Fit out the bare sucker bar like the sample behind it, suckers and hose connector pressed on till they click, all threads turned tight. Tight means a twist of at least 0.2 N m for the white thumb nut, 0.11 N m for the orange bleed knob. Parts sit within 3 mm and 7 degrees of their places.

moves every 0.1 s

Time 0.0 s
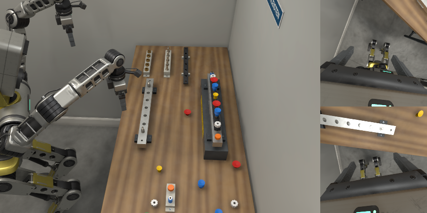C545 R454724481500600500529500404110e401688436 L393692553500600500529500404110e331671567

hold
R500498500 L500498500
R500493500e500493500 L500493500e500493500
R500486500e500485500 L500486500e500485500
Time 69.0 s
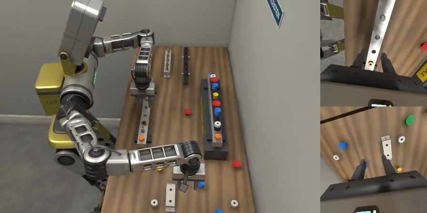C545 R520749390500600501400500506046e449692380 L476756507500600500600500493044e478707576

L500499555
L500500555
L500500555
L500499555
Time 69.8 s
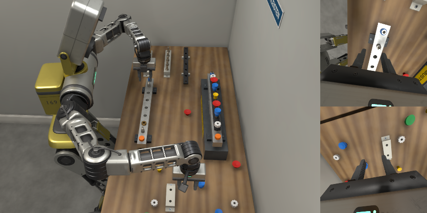C545 R520749390500600501400500506046e449692380 L476755554500600500600500493044e447708617

L500499555
L500499555
L500500555
L500501555
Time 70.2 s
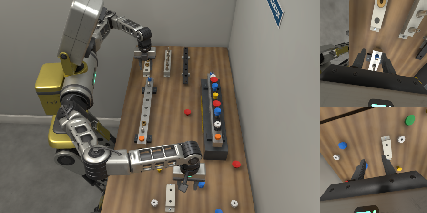C545 R520749390500600501400500506046e449692380 L476755578500600500600500493044e426708626

L500504555
L500508554
L500515551
L500521545
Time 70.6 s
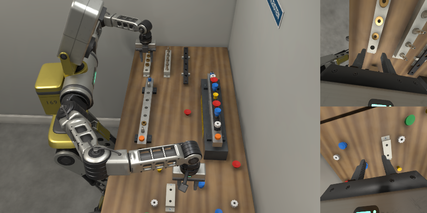C545 R520749390500600500400500506046e449692380 L476760600499600500600500493044e411707629

L499529532
L500532519
L500526509
L500517503
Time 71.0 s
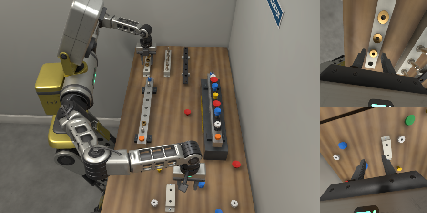C545 R520749390500600500400500506046e449692380 L476771608499600500600501493044e408707629

L500508500
hold
L500500499
hold
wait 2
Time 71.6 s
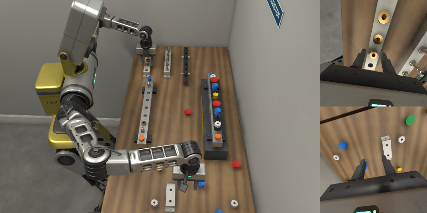C545 R520749390500600500400500506046e449692380 L476773607500600500600500493044e408708629

L500500500500500500460
L500500500500500500460
L500500500500500500474
hold
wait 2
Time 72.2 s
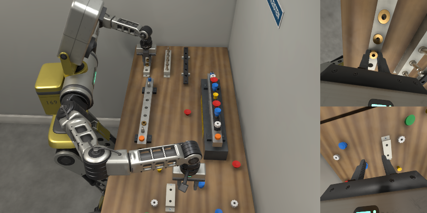C545 R520749390500600500400500506046e449692380 L476773607500600500600500493022e408708629

L500487500
L500474499
L501467493
L501466484
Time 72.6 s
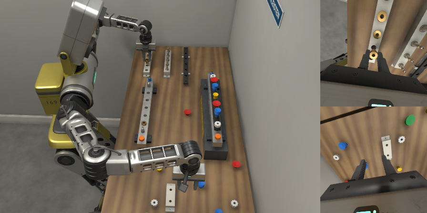C545 R520749390500600500400500506046e449692380 L476762605500600500600500493022e408707629

L501470470
L501476456
Re500500500 L501483448e529498497
L500489444
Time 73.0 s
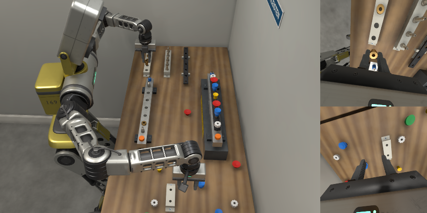C545 R520749390500600500400500506046e449692380 L476752587500600501600500493022e417707628

L500493443
L500497443
L501498443
Re500500500 L501498443e550497479
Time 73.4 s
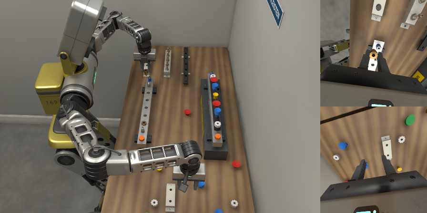C545 R520749390500600500400500506046e449692380 L476751562500600501600500493022e436707623

L501497443
L501497443
L501497443
L501497443
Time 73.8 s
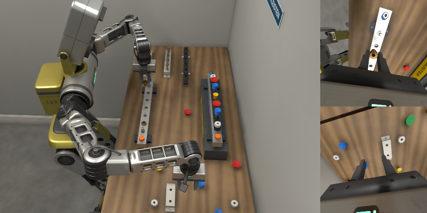C545 R520749390500600500400500506046e449692380 L477750538500600501600500493022e457705609

L501498443
L501500443e536493451
L501503443e531495449
L500508445
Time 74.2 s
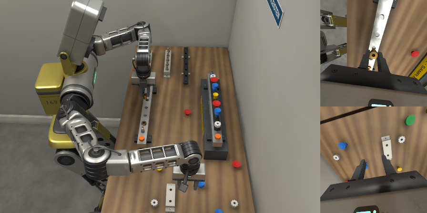C545 R520749390500600500400500506046e449692380 L477750513500600501600500493022e473703588

L500517453
L500524463
L501523478
L500519490
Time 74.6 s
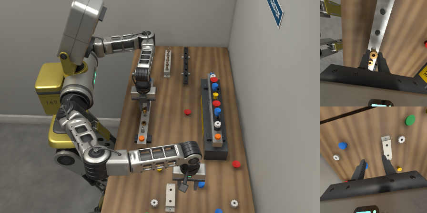C545 R520749390500600500400500506046e449692380 L477759500500600500600500493022e479707572

L500511498
hold
hold
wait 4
L500502501
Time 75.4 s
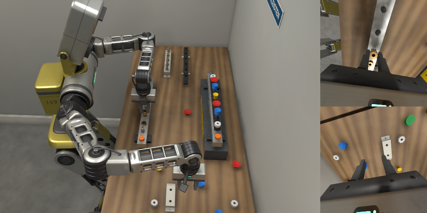C545 R520749390500600500400500506046e449692380 L477761500500600500600500493022e479709572

L500504501
L500507501
L500509500
L500512500
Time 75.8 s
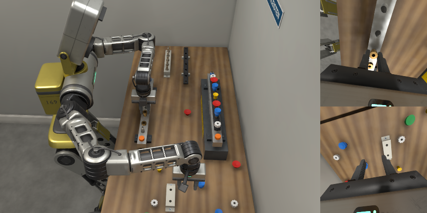C545 R520749390500600500400500506046e449692380 L477764500500600500600500493022e479710572

L500513500
L500509500
hold
hold
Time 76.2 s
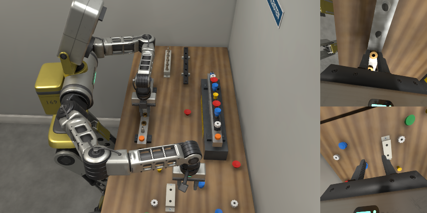C545 R520749390500600500400500506046e449692380 L477767500500600500600500493022e479712572

L500500500500500500513
hold
hold
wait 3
L500495500
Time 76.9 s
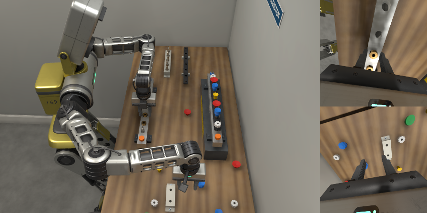C545 R520749390500600500400500506046e449692380 L477767500500600500600500493035e479712572

L500489501500500500509
L500480506
L500475514
L500477529
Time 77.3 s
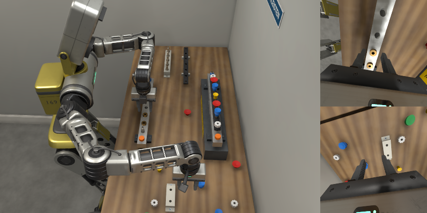C545 R520749390500600500400500506046e449692380 L477760503500600500600500493044e478708575

L500483542
L500490550
L500495552
L500500553
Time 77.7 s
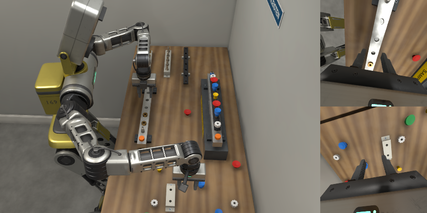C545 R520749390500600501400500506046e449692380 L477755523500600500600500493044e470706594

L499502553
L499502554
L500502554
L500502554
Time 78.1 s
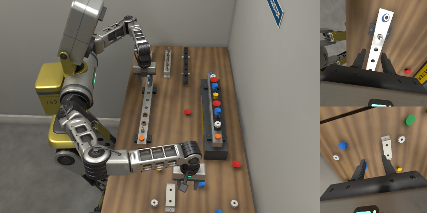C545 R520749390500600501400500506046e449692380 L477756546500600500600500493044e452708613

L500502553
L500503553
L500503553
L500502554
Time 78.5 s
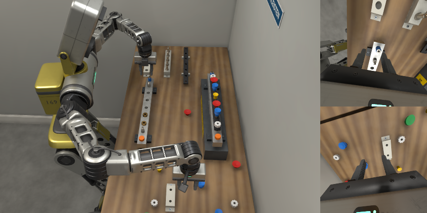C545 R520749390500600501400500506046e449692380 L477757568500600500600500493044e432708625

L500502554
L500502553
L500502553
L499504553
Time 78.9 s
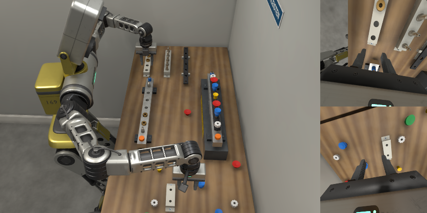C545 R520749390500600501400500506046e449692380 L477757591500600500600500493044e415707628

L499507553
L500512551
L500517546
L500523534
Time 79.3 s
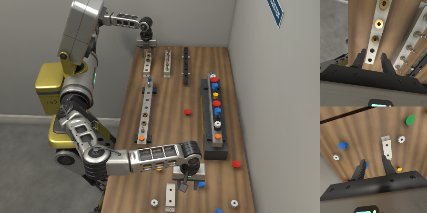C545 R520749390500600500400500506046e449692380 L477762613500600500600500493044e407706629

L500527520
L500523509
L500516503
L500508500
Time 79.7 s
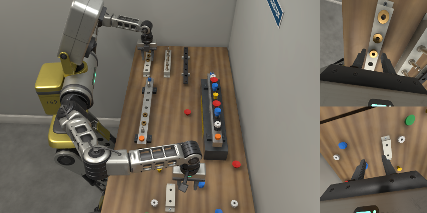C545 R520749390500600500400500506046e449692380 L477772618500600500600500493044e406707629

hold
hold
hold
L500500500500500500460
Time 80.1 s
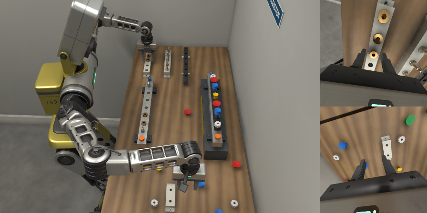C545 R520749390500600500400500506046e449692380 L477772618500600500600500493044e406707629

L500500500500500500460
L500500500500500500461
hold
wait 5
L500487500
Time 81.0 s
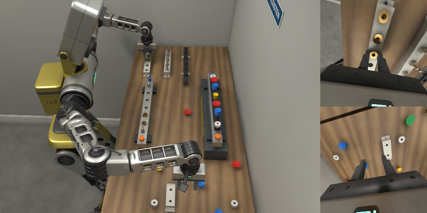C545 R520749390500600500400500506046e449692380 L477772618500600500600500493022e406707629

L500474498
L500467493
L501467485
L501470471
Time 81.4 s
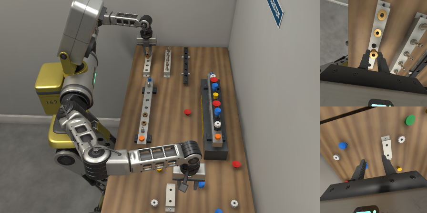C545 R520749390500600500400500506046e449692380 L477760615500600500600500493022e406706629

L501475457
L501483449
L501489446
Re499500500 L501494445e529498497
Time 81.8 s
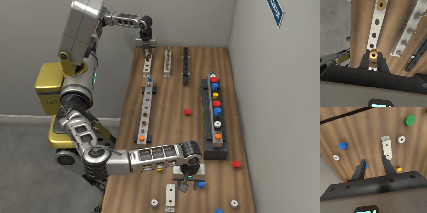C545 R520749390500600500400500506046e449692380 L477752595500600501600500493022e414707629

L501496444
L501497444
L500498444
L501497444
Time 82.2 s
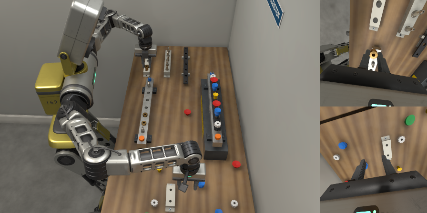C545 R520749390500600500400500506046e449692380 L477751571500600501600500493022e431706625

L501497444e548497479
L501497444e548495475
L501498444e548496470
L501499444e547497464
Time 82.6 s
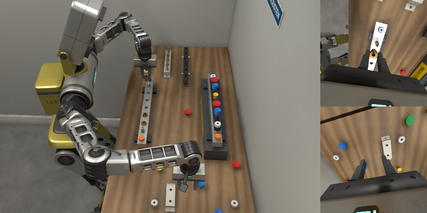C545 R520749390500600500400500506046e449692380 L477749547500600501600500493022e452705614

L501499444e544497460
L500503444e540498457
L500508446e535501455
L501517454e527507459
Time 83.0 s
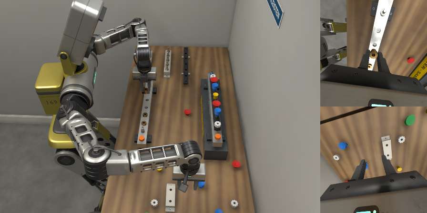C545 R520749390500600500400500506046e449692380 L477751524500600501600500493022e469704595

L501524465e519511468
L500523480
L500518491
L500510498
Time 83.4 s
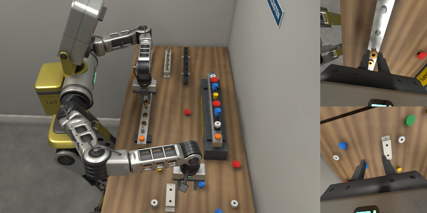C545 R520749390500600500400500506046e449692380 L478760513500600500600500493022e475708585

hold
hold
hold
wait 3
L501502500
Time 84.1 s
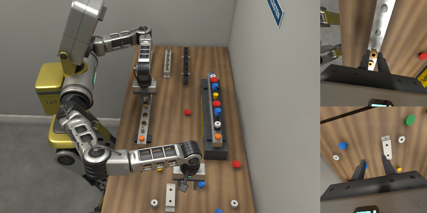C545 R520749390500600500400500506046e449692380 L477761513500600500600500493022e475709585

L501505501
L500508501
L500509500
L500512500
